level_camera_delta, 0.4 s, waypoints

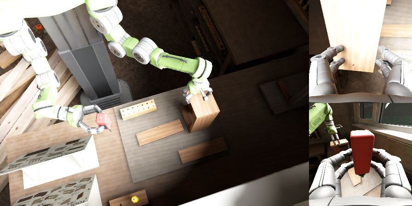R -241 978 321, 97 16 -17, -17 0 -99, 35, tips 18 -23 145, 18 28 146, -18 28 146, -18 -23 144. L 186 1093 491, 8 100 -1, -95 7 -31, 79, tips 19 48 147, 18 -47 146, -18 -49 145, -18 47 146. Base. Camera 2208, -2 92 38, 100 2 0

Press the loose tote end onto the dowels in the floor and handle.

R503500500500500500485t500538479i498446467m498446467r498549464 L494507498499500507498t500498500i500503501m500504502r500497500 B500499500
